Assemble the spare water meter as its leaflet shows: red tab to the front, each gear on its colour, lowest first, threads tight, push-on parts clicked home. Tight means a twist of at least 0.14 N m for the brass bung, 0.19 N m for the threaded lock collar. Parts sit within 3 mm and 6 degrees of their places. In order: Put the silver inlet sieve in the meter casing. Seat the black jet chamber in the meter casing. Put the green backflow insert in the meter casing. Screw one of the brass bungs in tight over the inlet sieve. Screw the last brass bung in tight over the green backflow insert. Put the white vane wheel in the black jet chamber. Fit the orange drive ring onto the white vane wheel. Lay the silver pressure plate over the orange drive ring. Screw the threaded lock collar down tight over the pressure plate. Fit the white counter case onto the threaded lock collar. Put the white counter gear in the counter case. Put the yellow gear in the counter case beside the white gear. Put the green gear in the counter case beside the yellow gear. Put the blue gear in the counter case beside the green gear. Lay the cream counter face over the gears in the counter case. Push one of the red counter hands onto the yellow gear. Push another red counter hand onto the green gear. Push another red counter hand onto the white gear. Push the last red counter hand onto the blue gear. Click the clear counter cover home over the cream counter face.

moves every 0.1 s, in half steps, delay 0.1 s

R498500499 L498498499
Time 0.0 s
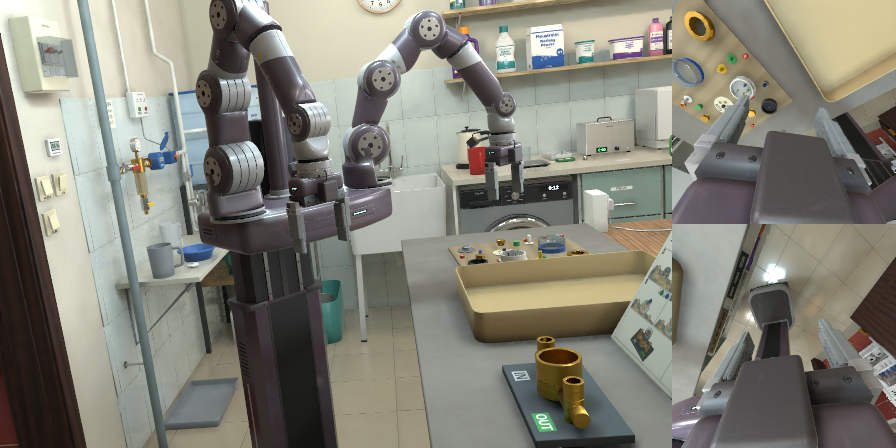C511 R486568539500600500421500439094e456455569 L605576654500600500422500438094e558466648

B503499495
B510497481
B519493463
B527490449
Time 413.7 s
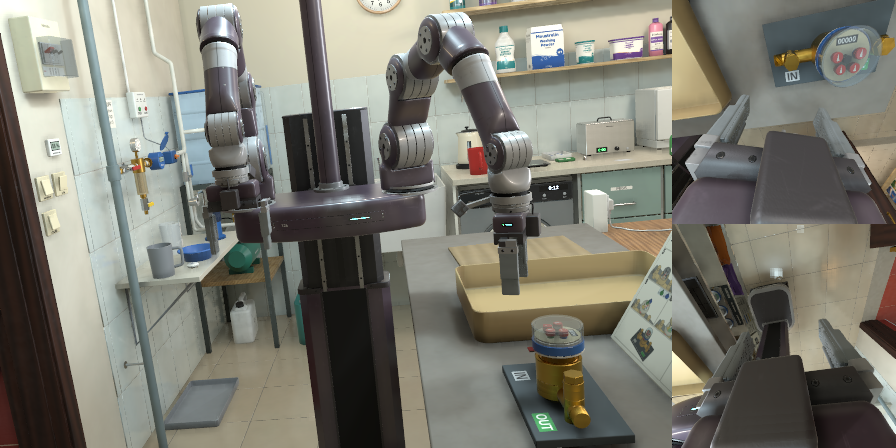C511 R446568549500600500400500507094e443457593 L569589512500600500459500409093e554478556

hold
hold
hold
hold
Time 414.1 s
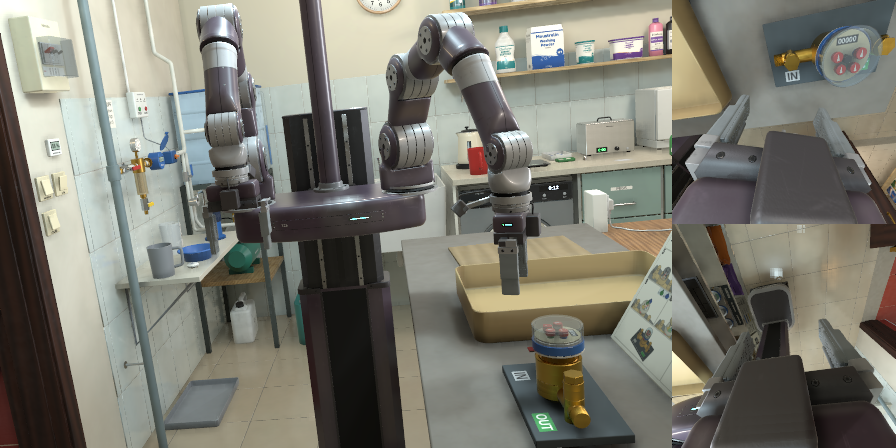C511 R446568549500600500400500507094e443457593 L569589512500600500459500409093e554478556

hold
hold
hold
hold
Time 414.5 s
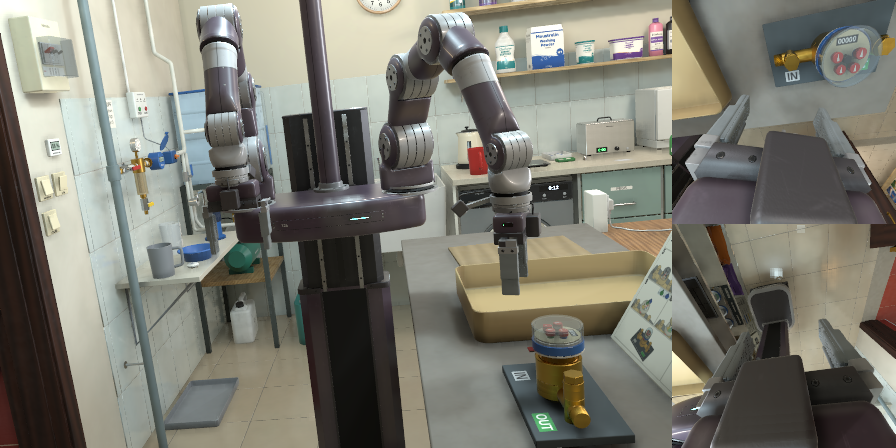C511 R446568549500600500400500507094e443457593 L569589512500600500459500409093e554478556

done
